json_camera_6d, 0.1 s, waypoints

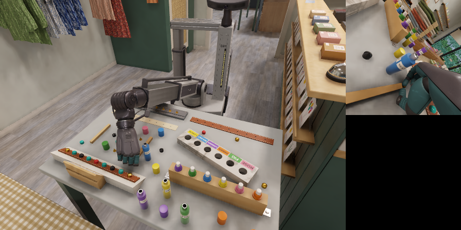R -151 176 731, -14 82 56, 34 57 -75, 0, tips 17 36 105, 20 56 103, 7 34 81, -8 30 73, -18 31 65. Base. Camera 581, -5 -78 -62
{"arm": {"position": [-0.151, 0.176, 0.731], "rotation": [0.929, -0.085, 0.359, 0.341, 0.569, -0.748], "gripper": 0.000, "thumb": [0.017, 0.036, 0.105], "index": [0.020, 0.056, 0.103], "middle": [0.007, 0.034, 0.081], "ring": [-0.008, 0.030, 0.073], "little": [-0.018, 0.031, 0.065]}, "base": [0.000, 0.000, 0.000]}

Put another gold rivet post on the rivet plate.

{"arm": {"position": [-0.152, 0.167, 0.724], "rotation": [0.931, -0.079, 0.355, 0.333, 0.578, -0.745], "gripper": 0.000, "thumb": [0.018, 0.039, 0.103], "index": [0.020, 0.051, 0.100], "middle": [0.007, 0.033, 0.075], "ring": [-0.008, 0.029, 0.068], "little": [-0.016, 0.031, 0.061]}, "base": [0.000, 0.000, 0.000]}
